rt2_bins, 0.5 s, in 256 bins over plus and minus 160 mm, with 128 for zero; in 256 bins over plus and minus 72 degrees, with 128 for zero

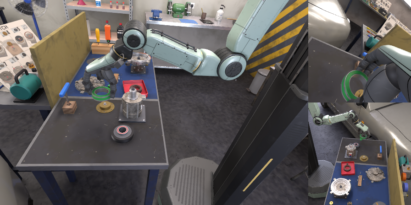R 593 159 199, 1 0 -100, 100 1 1, 67, tips 20 11 149, 31 97 150, 8 97 150, -13 52 67. Base. Camera 291 645 582, 14 -78 -61, -96 -25 9

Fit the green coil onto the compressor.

0 108 97 128 128 128 92 139 128 128 128 128 128 128 128 128 128 128 128 128 128 128 128
